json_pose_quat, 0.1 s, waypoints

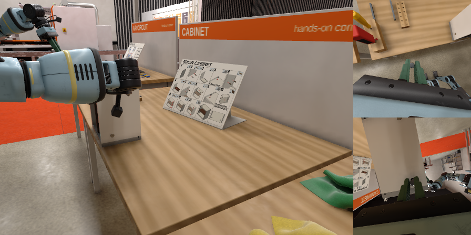R 589 -253 981, 1 94 -34, -100 0 0, 13. L 475 386 1068, 38 -17 -91, -42 -91 -1, 12. Base. Camera 434 -996 1139, 45 83 -33, 88 -47 1
{"right": {"position": [0.589, -0.253, 0.981], "rotation": [0.409, -0.577, 0.579, 0.405], "gripper": 0.013}, "left": {"position": [0.475, 0.386, 1.068], "rotation": [0.043, 0.953, -0.213, 0.210], "gripper": 0.012}, "base": [0.000, 0.000, 0.000]}

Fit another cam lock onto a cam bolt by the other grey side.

{"right": {"position": [0.589, -0.242, 0.980], "rotation": [0.410, -0.580, 0.576, 0.404], "gripper": 0.000}, "left": {"gripper": 0.000}}
